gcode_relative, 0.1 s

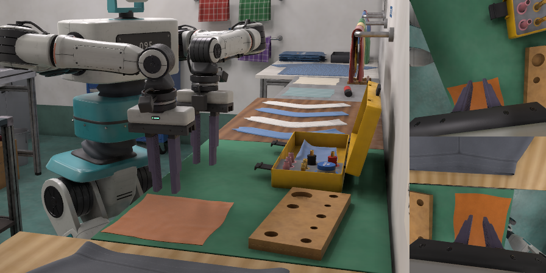R 530 -301 894, -1 8 -100, -94 -35 -2, 30. L 455 -99 893, 4 -5 -100, 94 34 2, 30. Base. Camera 1333 -1075 1265, -65 72 -23, 74 67 -1

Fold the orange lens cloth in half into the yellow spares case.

T1 G91 G1 X2.5 Y-11.0 Z-8.5 A-0.1 B0.2 C0.8 S30.2
T2 G91 G1 X-0.8 Y-11.5 Z-8.4 A-0.1 B0.4 C0.8 S30.2
